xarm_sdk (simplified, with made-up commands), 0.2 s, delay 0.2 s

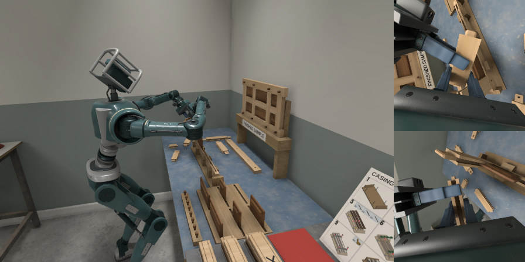R 477 -5 281, -6 74 -67, 35 -61 -71, 21. L 505 16 278, 35 -61 -71, -35 62 -70, 35. Base. Camera -124 -1293 692, 43 84 -33, 89 -46 -3
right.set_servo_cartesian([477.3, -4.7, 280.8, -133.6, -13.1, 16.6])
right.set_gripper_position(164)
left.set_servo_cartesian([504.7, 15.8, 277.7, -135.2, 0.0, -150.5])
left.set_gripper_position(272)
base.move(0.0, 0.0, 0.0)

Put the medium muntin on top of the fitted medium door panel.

right.set_servo_cartesian([477.4, -5.0, 280.9, -133.6, -13.0, 16.6])
right.set_gripper_position(0)
left.set_servo_cartesian([504.7, 15.9, 277.8, -135.2, -0.1, -150.5])
left.set_gripper_position(388)
base.move(0.1, 0.0, 0.0)
